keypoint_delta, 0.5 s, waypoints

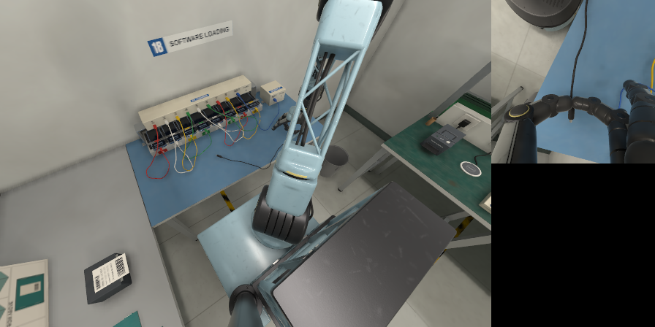R 260 747 681, -7 100 4, -85 -8 52, 0, tips 0 -12 158, 30 97 175, 0 7 161, -30 97 175. Base. Camera 1631, 0 85 53, 100 0 0

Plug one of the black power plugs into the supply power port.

R603498582506500499498499504t500514490i500497501m500476483r500497502 B500500500
